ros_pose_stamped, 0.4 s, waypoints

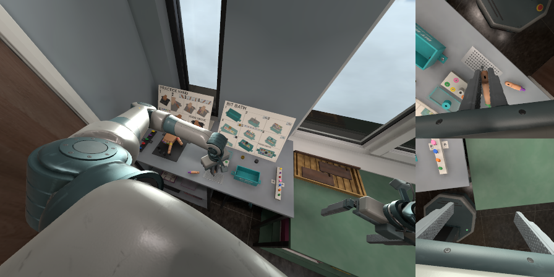R 445 -322 244, 1 0 -100, 0 -100 0, 128. L 398 200 112, 1 0 -100, -91 42 0, 14. Base. Head 35 52. Camera 117 43 815, 50 35 -79, 58 -82 0
right_pose: {position: {x: 0.4448, y: -0.3217, z: 0.2436}, orientation: {x: 1.000, y: 0.000, z: 0.004, w: 0.000}}
right_gripper: {position: 0.1280}
left_pose: {position: {x: 0.3979, y: 0.1999, z: 0.1124}, orientation: {x: -0.537, y: 0.844, z: 0.000, w: 0.003}}
left_gripper: {position: 0.0144}
base: {forward: 0.0000, left: 0.0000, turn_left: 0.000}
head: {pan: 0.614, tilt: 0.909}

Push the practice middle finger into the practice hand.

right_pose: {position: {x: 0.4448, y: -0.3212, z: 0.2438}, orientation: {x: 1.000, y: 0.000, z: 0.004, w: 0.001}}
left_pose: {position: {x: 0.3639, y: 0.3520, z: 0.1120}, orientation: {x: -0.351, y: 0.936, z: 0.003, w: -0.002}}
left_gripper: {position: 0.0000}
